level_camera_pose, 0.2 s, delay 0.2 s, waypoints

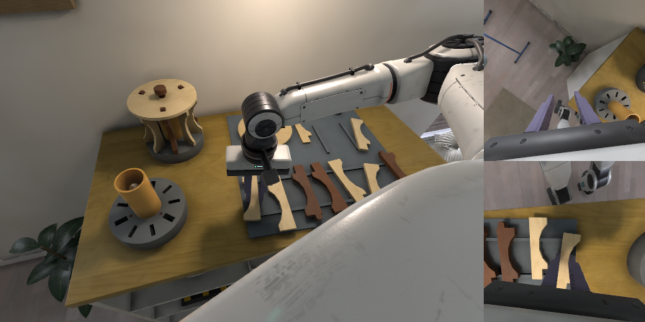R 33 494 297, 0 100 0, -100 0 -3, 21. L -482 279 129, 0 100 0, 47 0 88, 50. Base. Head -32 50. Camera 528, 0 77 64, 100 0 0
R508623324500600500400500497021 L380570282500600500547500588050 B500500500 E500500

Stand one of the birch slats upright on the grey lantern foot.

R499609325493599486400494508000 L401569291510598519546478586023 E501500
